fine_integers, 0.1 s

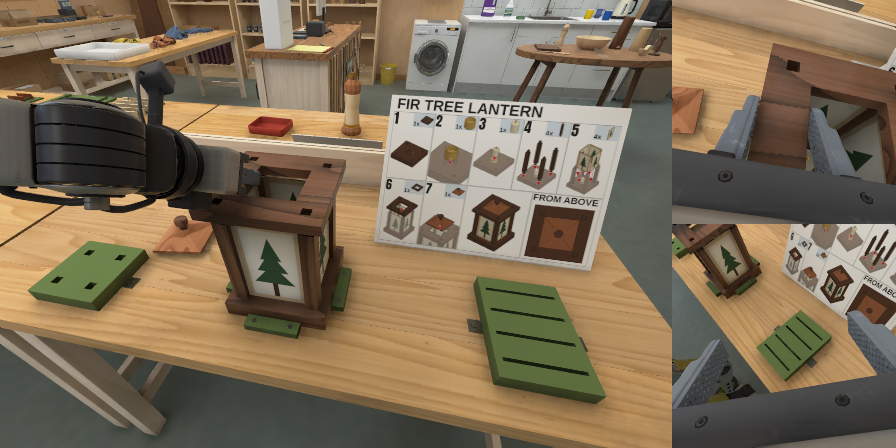R 329 -388 350, 51 64 -57, 78 -62 0, 110. L 480 190 223, 82 -8 -57, -10 -100 0, 44. Base. Camera 125 8 439, 77 8 -64, 10 -100 0
32934,-38815,34957,-22324,-10808,-11663,11000,47977,18979,22282,27397,-1309,14356,4443,0,0,0

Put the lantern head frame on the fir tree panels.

32917,-38800,34966,-22324,-10810,-11664,11000,47993,18979,21082,27387,-1303,14348,3436,-8,7,1
